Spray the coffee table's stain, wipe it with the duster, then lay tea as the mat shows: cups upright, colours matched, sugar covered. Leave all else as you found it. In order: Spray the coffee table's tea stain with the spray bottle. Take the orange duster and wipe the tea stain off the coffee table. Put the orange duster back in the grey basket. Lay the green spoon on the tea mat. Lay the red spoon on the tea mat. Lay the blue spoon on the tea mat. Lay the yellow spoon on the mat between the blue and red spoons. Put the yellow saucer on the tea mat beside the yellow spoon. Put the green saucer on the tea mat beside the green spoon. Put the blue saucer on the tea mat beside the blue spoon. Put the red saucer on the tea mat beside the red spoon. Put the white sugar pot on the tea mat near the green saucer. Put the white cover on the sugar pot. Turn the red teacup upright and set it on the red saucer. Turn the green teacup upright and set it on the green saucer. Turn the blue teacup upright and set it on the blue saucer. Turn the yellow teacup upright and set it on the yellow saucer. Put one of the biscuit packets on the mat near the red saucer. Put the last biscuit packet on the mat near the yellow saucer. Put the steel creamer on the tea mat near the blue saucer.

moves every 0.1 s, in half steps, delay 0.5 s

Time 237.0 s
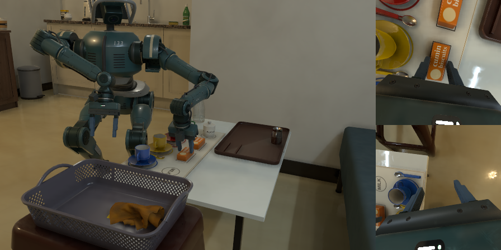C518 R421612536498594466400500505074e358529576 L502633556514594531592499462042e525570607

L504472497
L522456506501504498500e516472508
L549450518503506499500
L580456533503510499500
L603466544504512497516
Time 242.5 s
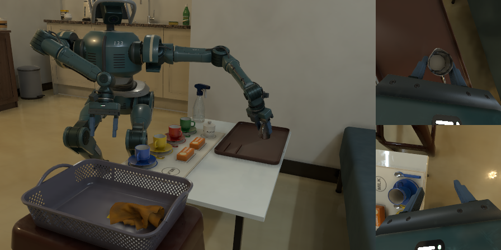C518 R421612536498594466400500505074e358529576 L590620591542587528556500417050e540542640

L397502428500528500500
L396502425500528500500
L395504427502528501500
L394504424499528502500
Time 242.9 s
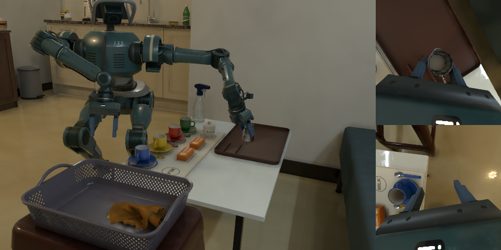C518 R421612536498594466400500505074e358529576 L567619576546587520540500408050e540546636

L395504427499526502500
L397506428500526500500
L395508427500526500500
L397510428500522500500
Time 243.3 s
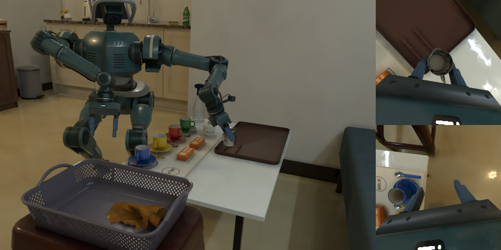C518 R421612536498594466400500505074e358529576 L545619560549587511521500402050e537554626

L393512426500522500500
L396514429500520500500e431520430
L402516435500518500500e430514437
L423522448499514502500
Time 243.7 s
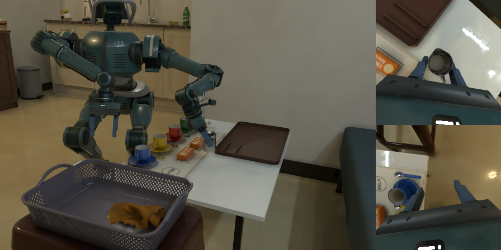C518 R421612536498594466400500505074e358529576 L523620545549587501501500400050e529563611

L444530463499510502500
L474532481
L492530494498502499500
L502522501
